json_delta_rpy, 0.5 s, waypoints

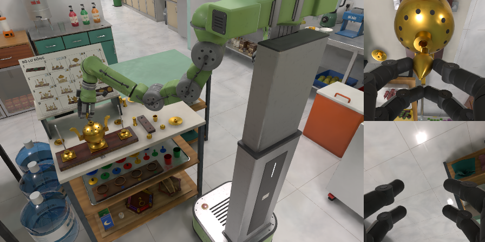R 390 -464 233, 22 -10 -97, 42 91 0, 45, tips 18 -31 147, 18 31 147, -18 30 147, -18 -31 147. L 456 639 228, 2 37 -93, -100 1 -2, 19, tips 18 15 147, 18 -20 147, -18 -5 143, -18 5 143. Base. Camera -589 724 901, 68 -41 -61, -53 -85 -3

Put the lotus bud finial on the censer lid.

{"right": {"position": {"x": -0.1, "y": -0.3, "z": -0.1}, "rotation": {"roll": 0.3, "pitch": 0.0, "yaw": 0.0}, "thumb": {"thumb_x": 0.0, "thumb_y": -0.2, "thumb_z": 0.0}, "index": {"index_x": 0.0, "index_y": 0.3, "index_z": 0.1}, "middle": {"middle_x": 0.0, "middle_y": 0.3, "middle_z": 0.1}, "ring": {"ring_x": 0.0, "ring_y": -0.3, "ring_z": 0.1}}, "left": {"position": {"x": 0.6, "y": -2.8, "z": -4.0}, "rotation": {"roll": -0.4, "pitch": -2.2, "yaw": 0.0}, "grip": 0.04, "thumb": {"thumb_x": 0.0, "thumb_y": -18.6, "thumb_z": -8.0}, "index": {"index_x": 0.0, "index_y": 28.9, "index_z": -13.0}, "middle": {"middle_x": 0.0, "middle_y": 13.5, "middle_z": -7.0}, "ring": {"ring_x": 0.0, "ring_y": -13.7, "ring_z": -6.9}}, "base": {"forward": 0.2, "left": 0.5, "turn_left": 0.0}}
